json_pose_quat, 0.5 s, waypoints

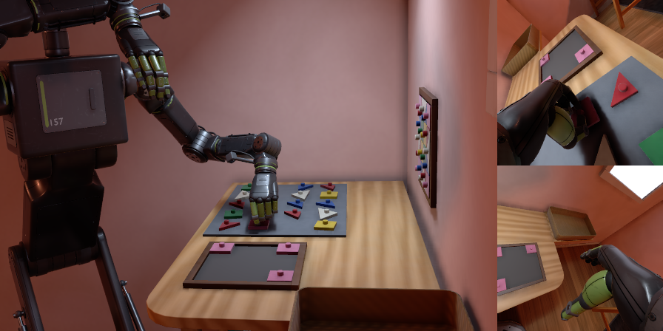R 420 76 1197, 0 0 -100, 100 0 0, 96, tips 15 -12 123, 21 106 124, 4 106 125, -13 107 122, -28 104 102. L 319 401 797, 0 0 -100, -72 69 0, 2, tips 18 -34 106, 18 -58 108, 7 -43 71, -10 -41 63, -21 -39 57. Base. Camera 1556 -438 1311, -81 54 -23, 56 83 -6
{"right": {"position": [0.420, 0.076, 1.197], "rotation": [0.000, 0.707, 0.707, -0.001], "gripper": 0.096, "thumb": [0.015, -0.012, 0.123], "index": [0.021, 0.106, 0.124], "middle": [0.004, 0.106, 0.125], "ring": [-0.013, 0.107, 0.122], "little": [-0.028, 0.104, 0.102]}, "left": {"position": [0.319, 0.401, 0.797], "rotation": [0.001, 0.393, -0.919, 0.000], "gripper": 0.002, "thumb": [0.018, -0.034, 0.106], "index": [0.018, -0.058, 0.108], "middle": [0.007, -0.043, 0.071], "ring": [-0.010, -0.041, 0.063], "little": [-0.021, -0.039, 0.057]}, "base": [0.000, 0.000, 0.000]}

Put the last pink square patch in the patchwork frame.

{"right": {"position": [0.420, 0.075, 1.197]}, "left": {"position": [0.348, 0.362, 0.832], "rotation": [0.001, 0.389, -0.921, 0.000], "gripper": 0.000, "thumb": [0.018, -0.038, 0.104], "index": [0.019, -0.052, 0.105], "middle": [0.007, -0.043, 0.066], "ring": [-0.010, -0.041, 0.058], "little": [-0.021, -0.040, 0.053]}}
